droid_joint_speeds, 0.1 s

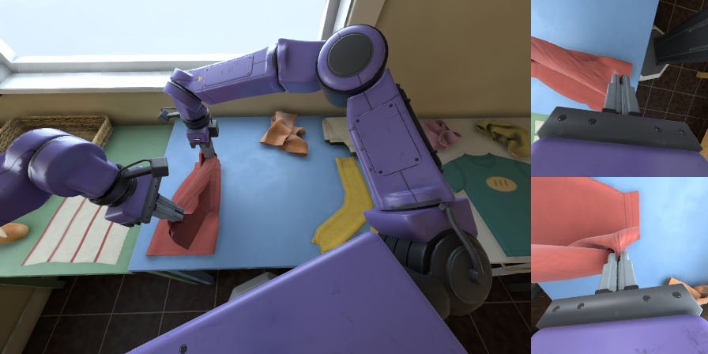R joints 118 9 54 77 103 82 -40, 547 -29 956, 0 0 -100, 93 -36 0, 6. L joints 113 56 81 130 94 86 -65, 345 86 1024, -13 -34 -93, -94 35 0, 4. Torso joints 731. Base. Head -24 57. Camera 114 -28 1433, 49 -22 -84, -41 -91 0

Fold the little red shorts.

[-0.17, -0.24, 0.02, -0.35, 0.00, 0.04, -0.06, 0.92, -0.11, 0.35, -0.16, -0.08, -0.03, 0.01, -0.48, 1.00, 0.000, 0.000, 0.000, 0.00, 0.00, 0.00]
